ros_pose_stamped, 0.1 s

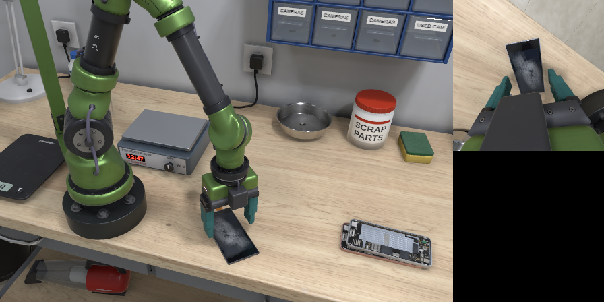R 200 -186 37, 0 0 -100, -100 6 0, 79. Camera -86 -697 656, 38 70 -60, 88 -47 1
pose: {position: {x: 0.1997, y: -0.1857, z: 0.0374}, orientation: {x: 0.684, y: -0.730, z: 0.000, w: 0.000}}
gripper: {position: 0.0791}

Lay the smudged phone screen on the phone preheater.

pose: {position: {x: 0.1995, y: -0.1862, z: 0.0205}, orientation: {x: 0.684, y: -0.730, z: 0.000, w: 0.000}}
gripper: {position: 0.0761}
